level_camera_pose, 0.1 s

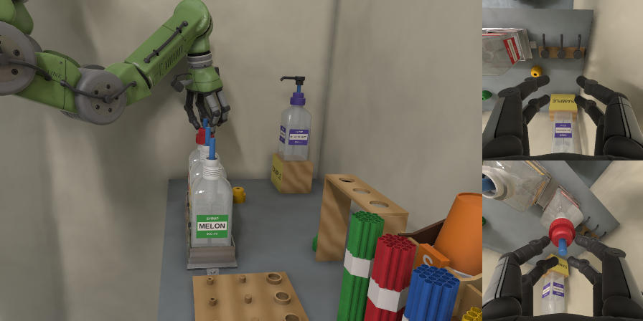R -73 167 937, 15 97 21, -76 -2 65, 37, tips 19 -26 147, 18 27 147, -18 15 144, -18 -15 144. L -88 184 1109, 20 98 3, -15 0 99, 41, tips 18 29 147, 18 -28 146, -18 -28 146, -18 29 146. Base. Camera 1156, 1 27 96, 100 -5 0
R482542484515597521424498565037t500500500i500500500m500500500r500500500 L478546527520598503485500599041t500500500i500500500m500500500r500500500 B500500500

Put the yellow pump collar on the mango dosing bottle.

R483535483516597520426498567050t500494500i500507500m500516503r500486503 L484552523522598501495500600044t500502500i500498500m500498500r500502500
